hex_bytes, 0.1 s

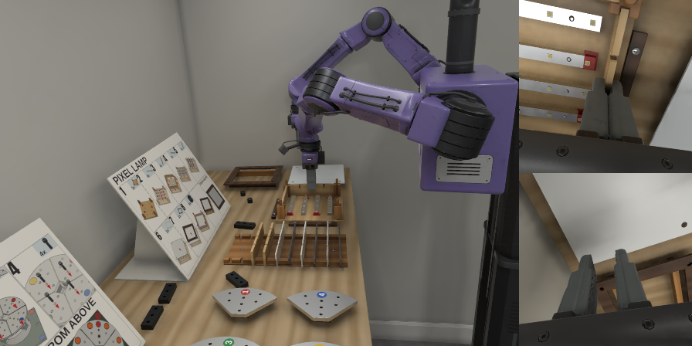R 128 401 1441, 0 100 0, -33 0 -94, 23. L 134 482 1217, 0 100 0, 17 0 99, 5. Base. Camera 531, -3 33 94, 100 8 0

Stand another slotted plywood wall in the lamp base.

800800800800800800C0F800800800800800800C88800800800
